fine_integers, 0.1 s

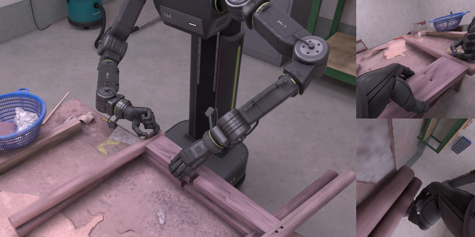R 497 192 76, 50 85 -14, -86 50 -3, 0, tips 15 30 90, 16 46 92, 5 38 53, -9 36 47, -18 35 43. L 499 329 52, -12 -41 -91, -96 27 0, 65, tips 13 -3 104, 18 -82 106, 3 -80 105, -10 -77 102, -23 -79 90. Camera 1104 818 836, -60 -51 -62, -65 76 0
49691,19172,7633,-9013,15235,7402,0,1479,3035,9019,1556,4617,9163,547,3752,5286,-886,3570,4680,-1835,3504,4287,49948,32863,5179,16744,-22067,3667,6546,1264,-289,10444,1762,-8214,10556,322,-7975,10488,-1035,-7717,10188,-2320,-7898,9024

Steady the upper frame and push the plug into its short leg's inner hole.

49716,19201,7650,-9011,15236,7404,163,1477,2892,9024,1562,4770,9159,547,3756,5282,-904,3591,4647,-1785,3431,4302,49880,32796,5065,16628,-22125,3624,5069,743,-2185,10314,1852,-7428,10681,318,-7383,10516,-999,-7368,10200,-2300,-7864,9074
